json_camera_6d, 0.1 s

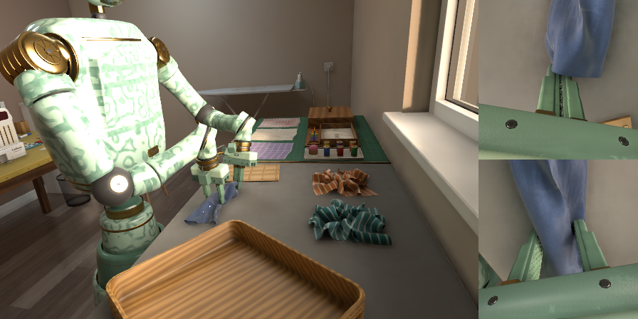R -76 127 985, 13 90 42, 89 7 -44, 35. L -6 90 1067, -9 99 9, -83 -13 55, 1. Base. Camera 454, -8 -94 -33
{"right": {"position": [-0.076, 0.127, 0.985], "rotation": [0.428, -0.430, 0.795, 0.894, 0.074, -0.441], "gripper": 0.035}, "left": {"position": [-0.006, 0.090, 1.067], "rotation": [-0.555, 0.025, -0.832, -0.827, -0.125, 0.548], "gripper": 0.001}, "base": [0.000, 0.000, 0.000]}

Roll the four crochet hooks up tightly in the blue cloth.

{"right": {"position": [-0.076, 0.127, 0.985], "rotation": [0.428, -0.430, 0.795, 0.894, 0.074, -0.441], "gripper": 0.035}, "left": {"position": [-0.002, 0.090, 1.064], "rotation": [-0.556, 0.050, -0.829, -0.827, -0.127, 0.547], "gripper": 0.000}, "base": [0.000, 0.000, 0.000]}
